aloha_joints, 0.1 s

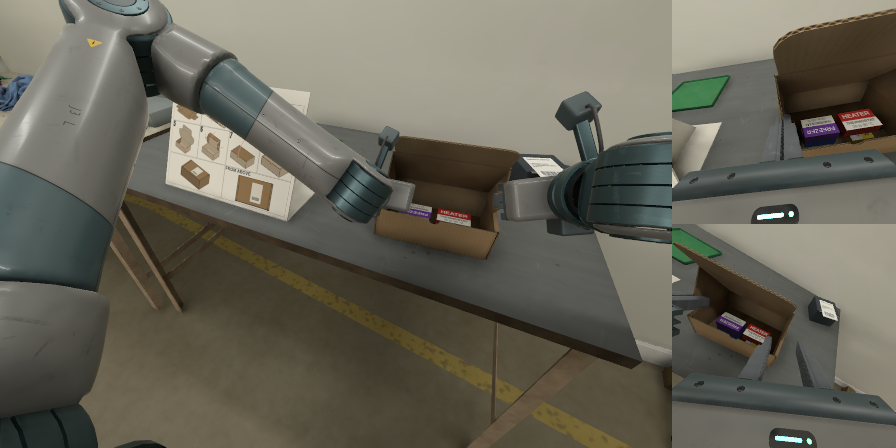R joints 104 37 -85 137 -128 96 78, 602 -116 175, 82 6 -57, 23 -95 22, 46. L joints 119 27 -123 129 -143 77 116, 673 112 101, 87 -1 -50, -2 -100 -2, 2. Torso joints 501. Base. Head 20 39. Camera 135 30 437, 73 27 -63, 35 -94 0
[2.085, 0.471, -2.144, 2.253, -2.487, 1.337, 2.019, 0.01, 1.823, 0.638, -1.480, 2.397, -2.227, 1.678, 1.360, 0.36, 0.501, 0.000, 0.000, 0.000, 0.357, 0.681]

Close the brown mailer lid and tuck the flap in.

[2.086, 0.475, -2.143, 2.253, -2.484, 1.331, 2.017, 0.00, 1.942, 0.678, -1.455, 2.310, -1.976, 1.574, 0.930, 0.36, 0.500, 0.000, 0.000, 0.000, 0.357, 0.681]
